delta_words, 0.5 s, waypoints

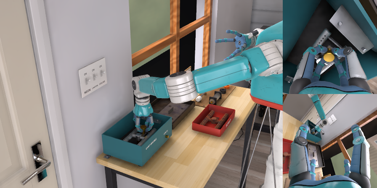R 387 475 1515, -88 7 -46, -47 -9 88, 126, tips 0 -73 123, 72 0 123, 0 72 123, -72 0 123. L -17 756 1259, 1 100 0, 57 0 82, 20, tips 0 15 122, 18 0 122, 0 -18 122, -16 0 122. Base. Camera 824, -2 42 91, 100 4 0

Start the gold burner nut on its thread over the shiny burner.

R left 1 L left 2 near 1 cw 65 close 15t501470477i456497453m502544451r542497460 B500500500
